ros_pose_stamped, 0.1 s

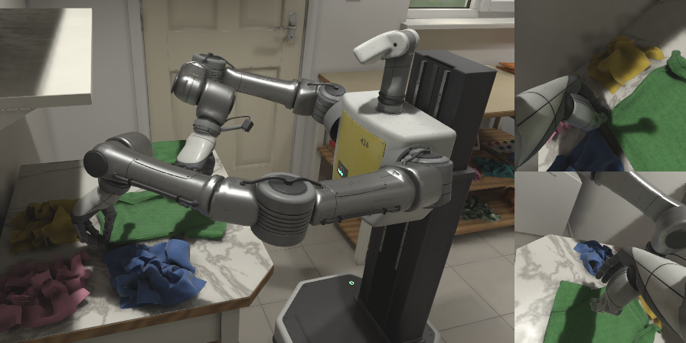R 561 43 893, 3 4 -100, 68 73 5, 41, tips 14 22 134, 25 79 135, 6 80 135, -11 80 132. L 775 60 830, -17 -2 -99, -98 11 17, 0, tips 18 -48 133, 25 -61 136, 6 -55 133, -11 -53 132. Base. Camera 730 913 1457, -29 -82 -49, -95 31 5
right_pose: {position: {x: 0.5611, y: 0.0428, z: 0.8934}, orientation: {x: 0.367, y: 0.930, z: 0.024, w: 0.008}}
right_gripper: {position: 0.0414}
right_thumb: {thumb_x: 0.0139, thumb_y: 0.0220, thumb_z: 0.1342}
right_index: {index_x: 0.0246, index_y: 0.0795, index_z: 0.1352}
right_middle: {middle_x: 0.0064, middle_y: 0.0797, middle_z: 0.1353}
right_ring: {ring_x: -0.0112, ring_y: 0.0803, ring_z: 0.1316}
left_pose: {position: {x: 0.7751, y: 0.0597, z: 0.8299}, orientation: {x: 0.666, y: -0.741, z: -0.051, w: 0.069}}
left_gripper: {position: 0.0000}
left_thumb: {thumb_x: 0.0183, thumb_y: -0.0484, thumb_z: 0.1327}
left_index: {index_x: 0.0251, index_y: -0.0610, index_z: 0.1363}
left_middle: {middle_x: 0.0060, middle_y: -0.0549, middle_z: 0.1333}
left_ring: {ring_x: -0.0110, ring_y: -0.0530, ring_z: 0.1316}
base: {forward: 0.0000, left: 0.0000, turn_left: 0.000}

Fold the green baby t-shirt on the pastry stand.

right_pose: {position: {x: 0.5434, y: 0.0725, z: 0.8846}, orientation: {x: 0.322, y: 0.946, z: 0.033, w: 0.010}}
right_gripper: {position: 0.0417}
right_thumb: {thumb_x: 0.0144, thumb_y: 0.0221, thumb_z: 0.1342}
right_ring: {ring_x: -0.0111, ring_y: 0.0796, ring_z: 0.1315}
left_pose: {position: {x: 0.7744, y: 0.0595, z: 0.8299}, orientation: {x: 0.673, y: -0.735, z: -0.061, w: 0.061}}
left_thumb: {thumb_x: 0.0193, thumb_y: -0.0626, thumb_z: 0.1266}
left_index: {index_x: 0.0223, index_y: -0.0462, index_z: 0.1304}
left_middle: {middle_x: 0.0060, middle_y: -0.0541, middle_z: 0.1332}
